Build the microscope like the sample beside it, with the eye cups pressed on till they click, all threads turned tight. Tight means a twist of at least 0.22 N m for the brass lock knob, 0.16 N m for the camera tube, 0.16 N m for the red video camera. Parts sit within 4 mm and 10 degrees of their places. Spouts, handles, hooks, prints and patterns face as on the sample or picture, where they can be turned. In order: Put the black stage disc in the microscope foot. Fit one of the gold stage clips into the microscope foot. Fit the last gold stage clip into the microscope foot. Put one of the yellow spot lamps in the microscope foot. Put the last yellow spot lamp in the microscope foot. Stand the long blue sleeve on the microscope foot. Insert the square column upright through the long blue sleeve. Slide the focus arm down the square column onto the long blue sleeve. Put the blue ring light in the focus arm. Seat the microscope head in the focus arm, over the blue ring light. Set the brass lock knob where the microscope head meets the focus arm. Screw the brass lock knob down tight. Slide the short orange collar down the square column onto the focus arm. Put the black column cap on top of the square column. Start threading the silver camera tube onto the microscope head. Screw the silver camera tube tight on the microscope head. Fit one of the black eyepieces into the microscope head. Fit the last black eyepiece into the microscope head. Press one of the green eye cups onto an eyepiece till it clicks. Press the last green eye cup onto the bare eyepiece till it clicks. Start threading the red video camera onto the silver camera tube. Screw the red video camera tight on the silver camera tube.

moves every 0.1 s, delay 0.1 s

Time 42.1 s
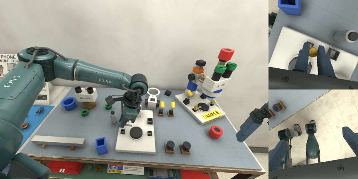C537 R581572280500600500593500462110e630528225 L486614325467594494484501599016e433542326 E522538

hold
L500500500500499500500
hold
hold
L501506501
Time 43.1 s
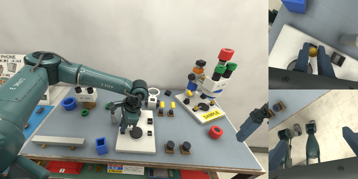C537 R581572280500600500593500462110e630528225 L487620324466594493480500598016e434545326 E522538

L501509500
L501512500
L501515500
L501514501
hold
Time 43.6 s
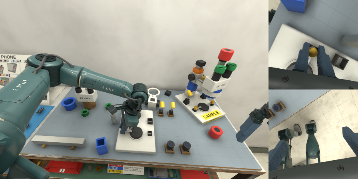C537 R581572280500600500593500462110e630528225 L486623324465593493480500598016e435546326 E522538

hold
hold
L501505501
L501502501500500499510
hold
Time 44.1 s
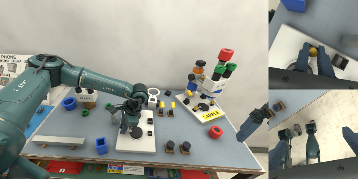C537 R581572280500600500593500462110e630528225 L486623324465593493480500598017e435546327 E522538

hold
L500499499
hold
hold
hold
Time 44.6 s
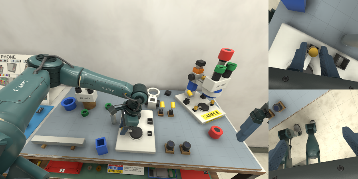C537 R581572280500600500593500462110e630528225 L487623324466594493480500598026e434546326 E522538

L503492501
L507483502501499500511
L510477506503496499500
L512477511505493497500
L511482515508490495500
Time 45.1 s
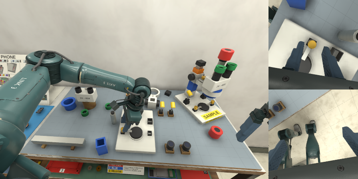C537 R581572280500600500593500462110e630528225 L490615327468595495475496597037e435543327 E522538

L509491518510487494500
L508495520510486494500
L509495522510486493500
L509495524510485492500
L508495526510485492500
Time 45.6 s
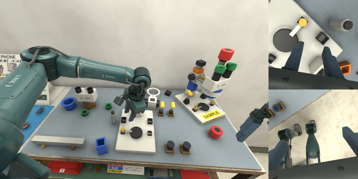C537 R581572280500600500593500462110e630528225 L495611338480598506450484585037e433541326 E522538

L508495528509486492500e497495499
L509495531508486491500
L509495534508486491500
L509495536508485491500
L509494540507485491500
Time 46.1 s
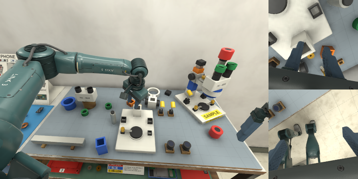C537 R581572280500600500593500462110e630528225 L500608355492598517427483566037e433540326 E522538

L509494544507486490500
L510494548507486490500
L510495552507486489500
L510497554506486489500
L509501552505487489500
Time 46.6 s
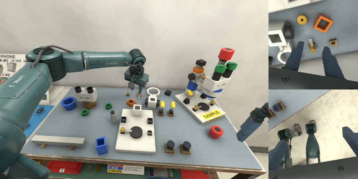C537 R581572280500600500593500462110e630528225 L505605381504596527410492542037e439542327 E522538

L508513542505489490500
L506522530504492493500
L504523517502496496500
L502517507
L500510501
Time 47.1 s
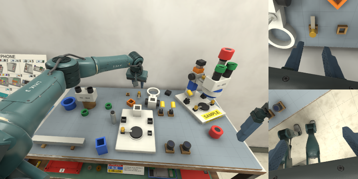C537 R581572280500600500593500462110e630528225 L508614395510594532405500530037e447549328 E522538

L500504500
hold
hold
L502509501
L503518502
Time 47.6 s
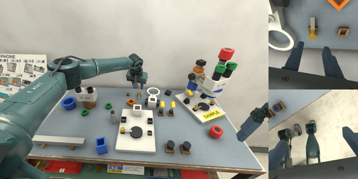C537 R581572280500600500593500462110e630528225 L508616395511594533405500530037e447550328 E522538

L504525505
L504526507
L503521506
L502514505
L500507503
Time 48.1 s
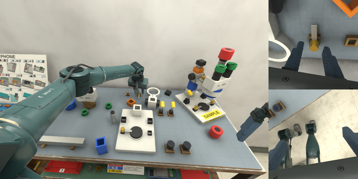C537 R581572280500600500593500462110e630528225 L509628398510594532405500530037e454557327 E522538

hold
hold
L500500500500500500472
hold
hold
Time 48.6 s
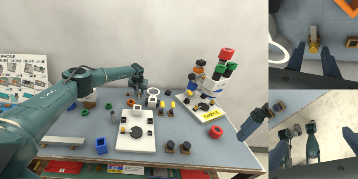C537 R581572280500600500593500462110e630528225 L509629398510594533405500530023e455557326 E522538

hold
hold
hold
L500500499500500500493
hold
L500500500
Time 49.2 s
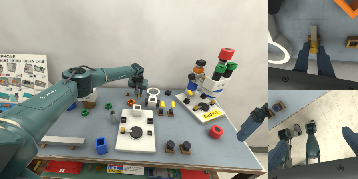C537 R581572280500600500593500462110e630528225 L509629398510594533405500530016e454557326 E522538

hold
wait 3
L500492500
L500484500
L500477498500501500500
L499473495500502501500
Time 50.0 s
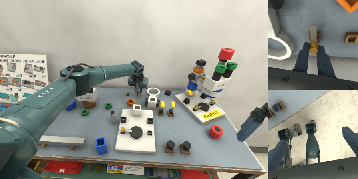C537 R581572280500600500593500462110e630528225 L510623397511594533405500531016e453554327 E522538

L497467489499505501500
L497464482498509501500
L498465474498512502500
L499470467498514503500
L501478460497516503500
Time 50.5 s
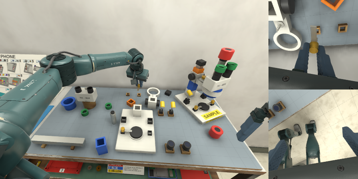C537 R581572280500600500593500462110e630528225 L509605387513595529412498547016e441545327 E522538

L502487454497518502500
L504496449497519502500
L505503446497520502500
L507507445497521502500
L508510445497523501500e490501497
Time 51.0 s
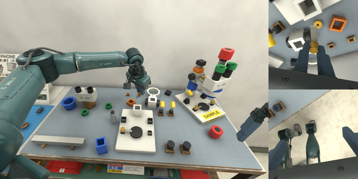C537 R581572280500600500593500462110e630528225 L511603360518596519433498574016e430543325 E522538

L509511446497526500500e492502498
L509512447497529500500e494503499
L510512451498531499500
L510511458499532498500
L510511467499532497500
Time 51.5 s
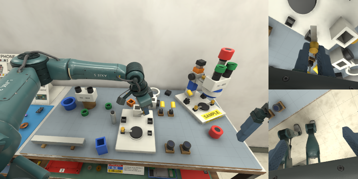C537 R581572280500600500593500462110e630528225 L515608334526596505480501598016e427545324 E522538

L510510473499532496500
L510510478500529496500
L508509482501525496500
L506509487500517496500
L503509493500510497500
